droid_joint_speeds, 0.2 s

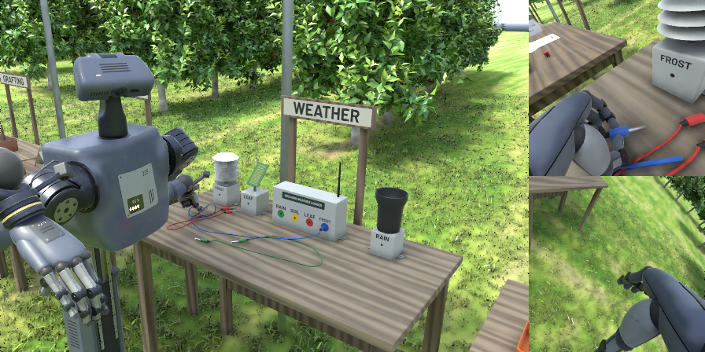R joints -20 78 62 123 87 -98 23, 375 -437 399, 0 0 -100, 100 0 0, 96, tips 15 -12 123, 21 106 124, 4 106 125, -13 107 122, -28 104 102. L joints -42 -3 90 97 16 -56 73, -188 676 22, 21 35 -92, 83 -56 -3, 3, tips 17 -33 107, 18 -57 109, 7 -45 64, -10 -43 57, -22 -41 52. Torso joints 785. Base. Camera 914 -845 807, -43 84 -32, 89 46 0

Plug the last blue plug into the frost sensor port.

[0.00, 0.00, 0.00, 0.00, 0.00, 0.00, 0.00, 0.00, 0.000, 0.000, 0.000, 0.000, 0.000, 0.000, 0.000, 0.000, 0.000, 0.000, 0.000, 0.000, 0.000, 0.000, 0.000, -0.13, -0.10, -0.09, -0.16, 0.43, 0.36, -0.36, 0.99, 0.004, -0.005, -0.005, 0.005, 0.005, 0.000, 0.000, 0.000, 0.000, 0.000, 0.000, 0.000, -0.002, 0.000, -0.006, 0.000, 0.000, 0.000, 0.00]
